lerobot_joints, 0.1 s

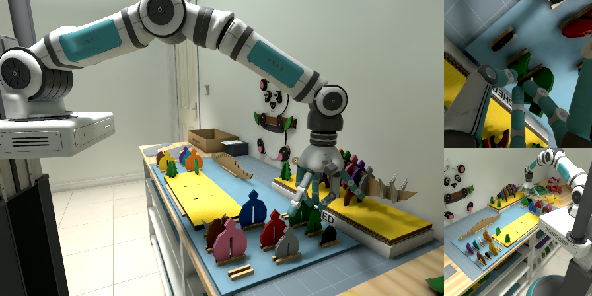R joints 12 64 59 0 58 -119, 741 -141 99, -1 0 -100, -29 96 0, 13, tips 0 -14 146, 113 -37 129, 8 12 147, -9 12 147, -111 -36 131. Torso joints 750. Base. Camera 435 -670 371, 12 97 -22, 99 -13 -1
{"j1.pos": 11.8, "j2.pos": 63.8, "j3.pos": 59.0, "j4.pos": 0.0, "j5.pos": 57.6, "j6.pos": -118.8, "grip.pos": 8, "thumb_x.pos": 0.0, "thumb_y.pos": -14.5, "thumb_z.pos": 146.5, "index_x.pos": 112.8, "index_y.pos": -36.7, "index_z.pos": 129.1, "middle_x.pos": 8.5, "middle_y.pos": 12.2, "middle_z.pos": 146.8, "ring_x.pos": -8.7, "ring_y.pos": 11.8, "ring_z.pos": 146.7, "little_x.pos": -110.8, "little_y.pos": -36.0, "little_z.pos": 131.1, "t1.pos": 750.0, "forward.pos": 0.0, "left.pos": 0.0, "turn_left.pos": 0.0}

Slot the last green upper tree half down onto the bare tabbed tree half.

{"j1.pos": 11.8, "j2.pos": 63.8, "j3.pos": 59.0, "j4.pos": 0.0, "j5.pos": 57.7, "j6.pos": -118.8, "grip.pos": 8, "thumb_x.pos": 0.0, "thumb_y.pos": -13.8, "thumb_z.pos": 146.4, "index_x.pos": 112.9, "index_y.pos": -36.8, "index_z.pos": 129.0, "middle_x.pos": 8.1, "middle_y.pos": 11.8, "middle_z.pos": 147.0, "ring_x.pos": -8.8, "ring_y.pos": 11.0, "ring_z.pos": 146.8, "little_x.pos": -114.7, "little_y.pos": -37.0, "little_z.pos": 128.1, "t1.pos": 750.0, "forward.pos": 0.0, "left.pos": 0.0, "turn_left.pos": 0.0}
